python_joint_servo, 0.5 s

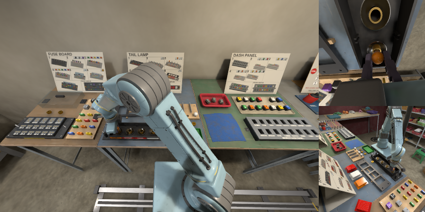R joints -56 36 2 100 -15 52 126, 343 440 49, -1 0 -100, -99 -14 1, 24. Torso joints 471. Base. Camera 18 186 615, 66 1 -76, 2 -100 0
arm.servo_j([-0.972, 0.633, 0.033, 1.738, -0.254, 0.905, 2.204])
arm.gripper.move(0.024)
torso.move(0.471)
base.move(0.000, 0.000, 0.000)

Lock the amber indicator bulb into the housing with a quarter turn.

arm.servo_j([-0.973, 0.629, 0.030, 1.731, -0.256, 0.918, 2.205])
arm.gripper.move(0.039)
